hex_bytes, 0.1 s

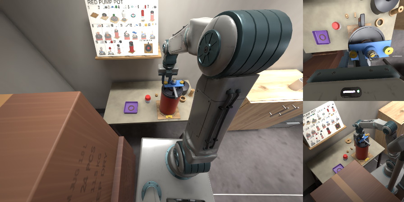R 95 468 490, 0 100 0, 100 0 4, 30. Base. Head 2 54. Camera 1512, 0 81 58, 100 0 0

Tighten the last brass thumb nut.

800800800801801543BB3800800800800800
